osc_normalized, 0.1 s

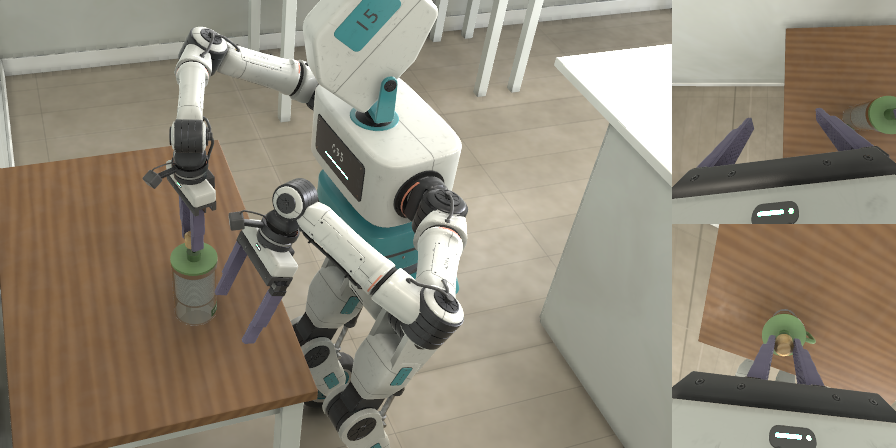R 462 -22 1043, 0 0 -100, 8 -100 0, 33. L 478 241 1091, 41 0 -91, 0 -100 0, 116. Base. Camera 892 1199 2244, -40 -63 -66, -88 47 8

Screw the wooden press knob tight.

[-0.002, -0.001, -0.001, -0.006, 0.004, -0.317, 1.00, 0.000, 0.000, 0.000, 0.000, 0.000, 0.000, -0.82, 0.000, 0.000, 0.000]
